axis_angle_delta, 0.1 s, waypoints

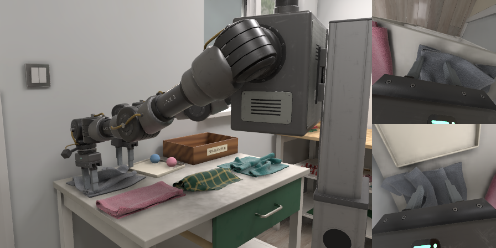R 681 -53 57, -3 1 -100, -99 10 3, 53. L 670 142 23, -14 4 -99, 95 -27 -14, 50. Base. Camera -159 886 410, 50 -85 -15, -86 -51 0

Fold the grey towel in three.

right position: -1.1 0.1 0.3; rotation: 0.23 0.87 0.45 2.2; gripper: 1.9
left position: 0.0 0.0 -0.2; rotation: -0.53 -0.77 -0.35 0.5; gripper: 5.0
base: 0.0 0.0 -0.1
